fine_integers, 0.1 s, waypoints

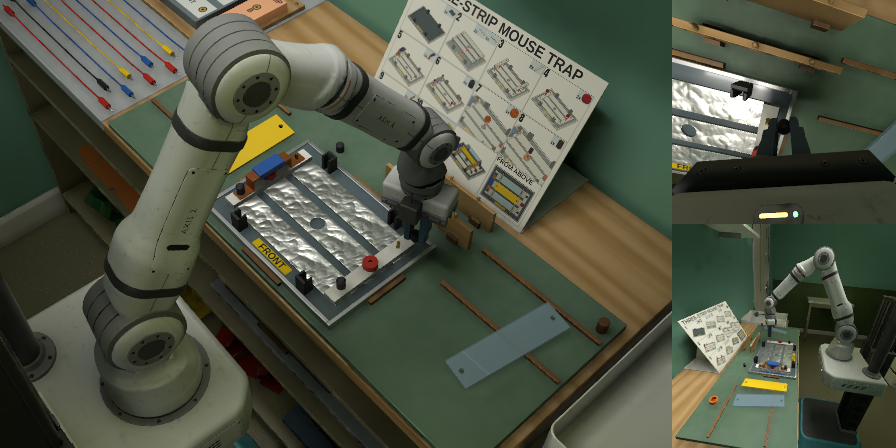R 523 -73 85, 0 0 -100, 37 -93 0, 15. Base. Camera -121 -663 1181, 39 49 -78, 77 -63 -1
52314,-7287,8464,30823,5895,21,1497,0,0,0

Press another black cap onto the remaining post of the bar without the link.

50689,-5130,7588,30887,6018,28,714,16,1,-1
